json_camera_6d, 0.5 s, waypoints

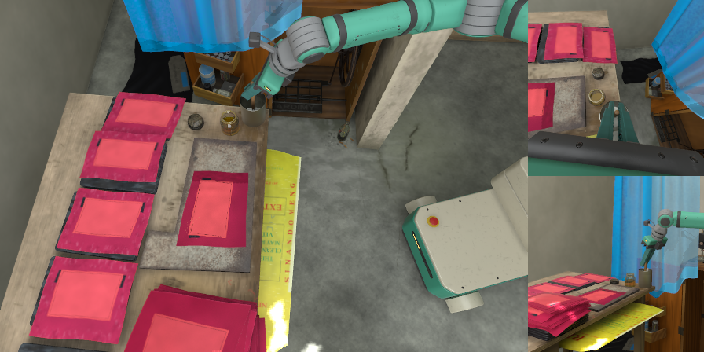R -41 -223 982, -47 18 86, 35 -86 37, 9. Camera 931, 0 -40 -92
{"arm": {"position": [-0.041, -0.223, 0.982], "rotation": [-0.810, -0.476, -0.342, 0.347, -0.860, 0.375], "gripper": 0.009}}

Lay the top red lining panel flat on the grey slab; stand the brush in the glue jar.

{"arm": {"position": [-0.046, -0.260, 0.888], "rotation": [-0.809, -0.477, -0.343, 0.348, -0.860, 0.374], "gripper": 0.000}}
